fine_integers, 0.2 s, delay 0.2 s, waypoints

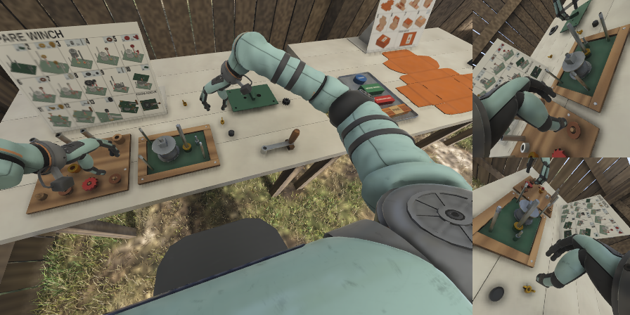R 546 -82 116, 0 0 -100, 34 94 0, 37, tips 12 14 104, 20 64 105, 5 64 105. L 419 248 105, 2 -1 -100, -90 43 -2, 43, tips 12 -11 104, 20 -67 105, 6 -67 105. Base. Camera 128 -20 500, 47 -17 -87, -28 -96 4
54638,-8198,11644,-5379,-30942,26,3675,1234,1445,10417,2020,6363,10536,527,6398,10499,41915,24818,10499,-16730,26515,-305,4339,1226,-1146,10402,2040,-6747,10544,554,-6744,10520,0,0,0

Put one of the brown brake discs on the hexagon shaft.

54693,-8237,11627,-5410,-30936,9,3690,1245,1364,10387,2062,6407,10515,524,6405,10495,41133,27733,5298,-16766,26512,-222,4334,1237,-1136,10403,2037,-6753,10541,551,-6749,10516,-14,-34,2
